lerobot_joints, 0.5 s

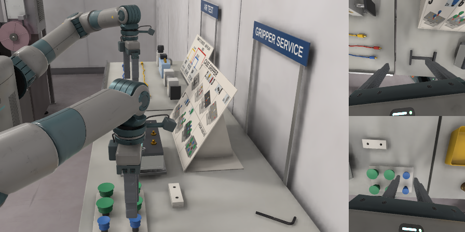R joints 111 59 -99 117 -76 93 -122, 513 -324 84, 0 0 -100, -1 -100 0, 49. L joints 130 68 -108 116 -68 101 -114, 467 399 162, -1 0 -100, 30 -95 0, 127. Torso joints 596. Base. Camera 571 -1010 584, 5 92 -38, 100 -5 1
{"right_j1.pos": 111.5, "right_j2.pos": 58.9, "right_j3.pos": -99.3, "right_j4.pos": 117.1, "right_j5.pos": -76.3, "right_j6.pos": 93.3, "right_j7.pos": -121.7, "right_grip.pos": 38, "left_j1.pos": 129.7, "left_j2.pos": 67.6, "left_j3.pos": -107.6, "left_j4.pos": 116.2, "left_j5.pos": -68.2, "left_j6.pos": 101.1, "left_j7.pos": -114.3, "left_grip.pos": 99, "t1.pos": 596.4, "forward.pos": 0.0, "left.pos": 0.0, "turn_left.pos": 0.0}

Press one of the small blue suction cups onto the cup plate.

{"right_j1.pos": 108.6, "right_j2.pos": 59.1, "right_j3.pos": -99.9, "right_j4.pos": 117.7, "right_j5.pos": -78.9, "right_j6.pos": 90.5, "right_j7.pos": -121.4, "right_grip.pos": 33, "left_j1.pos": 129.7, "left_j2.pos": 67.5, "left_j3.pos": -107.6, "left_j4.pos": 116.2, "left_j5.pos": -68.2, "left_j6.pos": 101.1, "left_j7.pos": -114.3, "left_grip.pos": 99, "t1.pos": 596.4, "forward.pos": 0.1, "left.pos": -0.1, "turn_left.pos": 0.0}
